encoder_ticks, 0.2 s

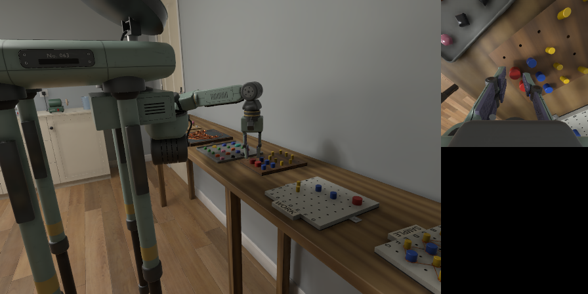R joints -75 102 72 126 69 97 74, 582 59 58, 0 0 -100, 78 -63 0, 33. Torso joints 582. Base. Camera 6 -788 383, 44 86 -28, 88 -46 -4
1194,3207,2862,3486,2838,3156,2893,33,582,0,0,2048

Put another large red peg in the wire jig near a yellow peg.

1195,3205,2866,3488,2842,3154,2891,33,582,0,0,2048
